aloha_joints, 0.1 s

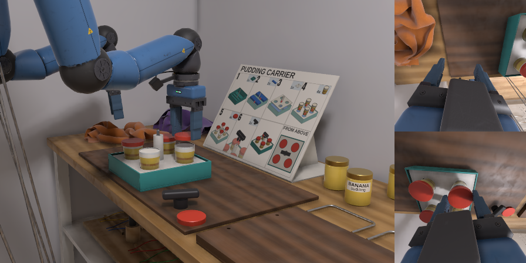R joints -23 12 91 0 -103 8, 476 -49 125, 0 0 -100, 26 -97 0, 57. L joints 11 -6 113 3 -101 -25, 417 268 132, 12 -4 -99, -26 -96 1, 73. Torso joints 845. Base. Camera -97 -1034 393, 51 83 -23, 85 -52 0
[0.191, -0.097, 1.969, 0.060, -1.763, -0.442, 0.77, -0.399, 0.210, 1.590, -0.001, -1.800, 0.139, 0.61, 0.845, 0.000, 0.000, 0.000]

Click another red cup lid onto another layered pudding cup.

[0.191, -0.098, 1.970, 0.060, -1.763, -0.443, 0.77, -0.405, 0.210, 1.590, 0.002, -1.800, 0.144, 0.56, 0.845, 0.000, 0.000, 0.000]
